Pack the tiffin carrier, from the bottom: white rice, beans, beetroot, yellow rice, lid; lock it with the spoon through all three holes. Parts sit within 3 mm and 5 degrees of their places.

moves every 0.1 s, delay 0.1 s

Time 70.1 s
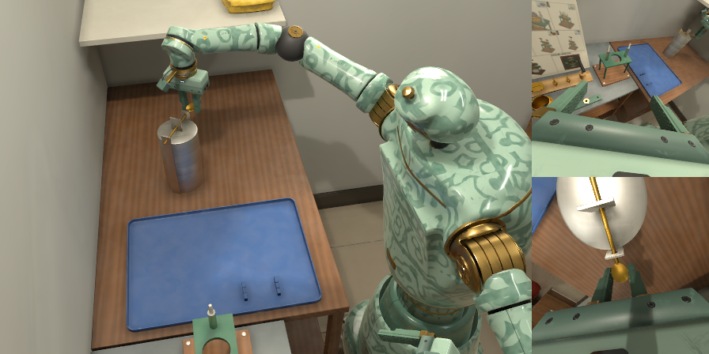C545 R445732548503600503406501533026e514685558 L537704346427554542545492589110e618734327

hold
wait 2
R501500500500500500513
hold
hold
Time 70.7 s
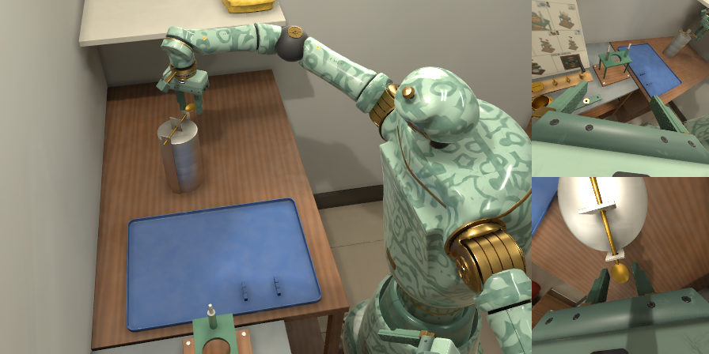C545 R445732548503600503406502533039e514685558 L537704346427554542545492589110e618734327

R500499500
R500495500
R501488500
R502480500
R503474499
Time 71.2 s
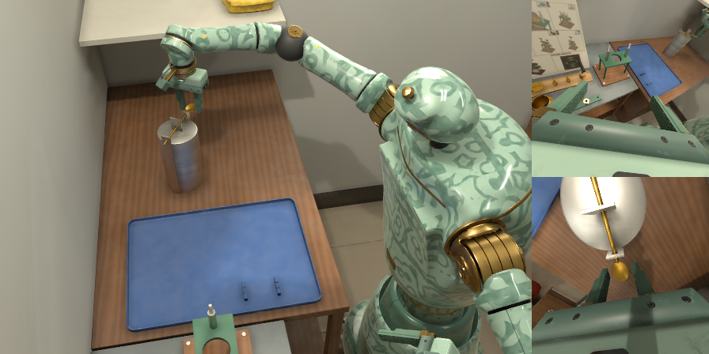C545 R445729548503600503406502533039e514682556 L537704346427554542545492589110e618734327

R508473498500500500540
R516477497500501500540
R523480496500501500540
R526482494500500500531
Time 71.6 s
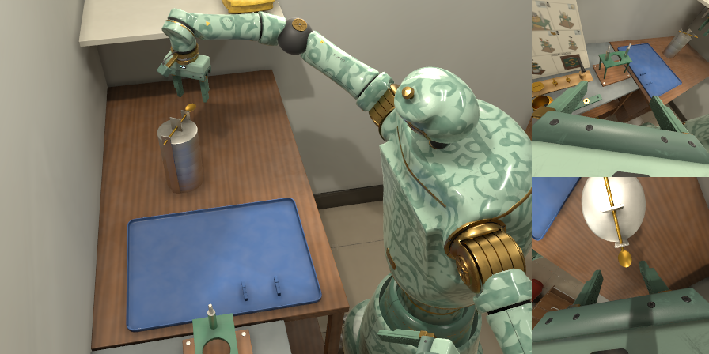C545 R450718547503600503406501534079e519677559 L537704346427554542545492589110e618734327

R524485494
R518489496
R511494498
R505498499
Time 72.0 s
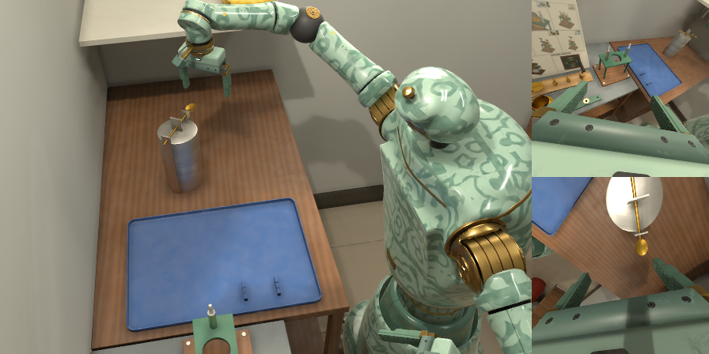C545 R459712545502600504406501533110e524674565 L537704346427554542545492589110e618734327

hold
hold
hold
hold
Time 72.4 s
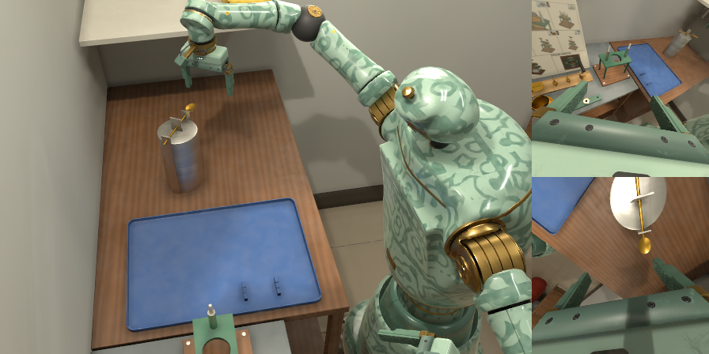C545 R459712545503600503406501533110e524674565 L537704346427554542545492589110e618734327

hold
hold
hold
hold
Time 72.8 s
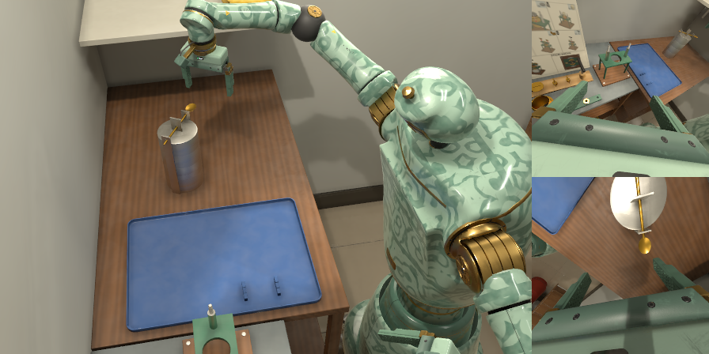C545 R459712545503600503406501533110e524674565 L537704346427554542545492589110e618734327

hold
hold
hold
hold
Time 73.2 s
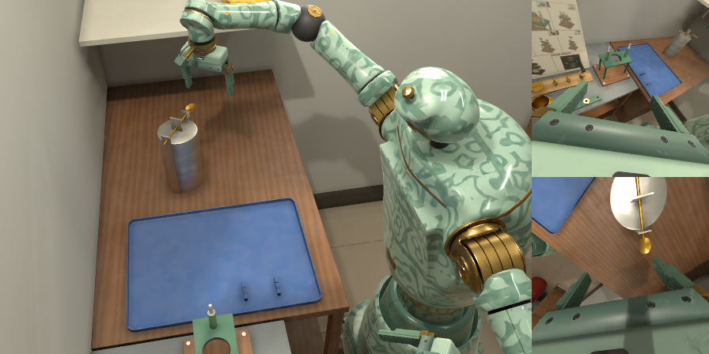C545 R459712545503600503406501533110e524674565 L537704346427554542545492589110e618734327

done
